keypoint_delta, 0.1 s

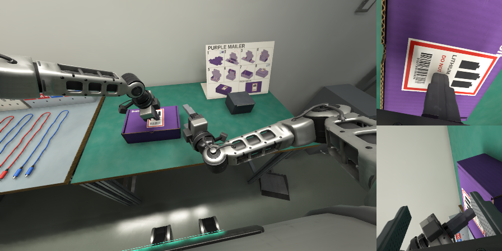R -6 356 342, -38 17 91, 2 98 -17, 80. L -144 426 407, 16 96 25, -16 -22 96, 0. Base. Head -9 50. Camera 519, 0 76 64, 100 0 0

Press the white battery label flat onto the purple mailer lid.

R500501501500500499500500499 L500498500500500498500500498 B500500500
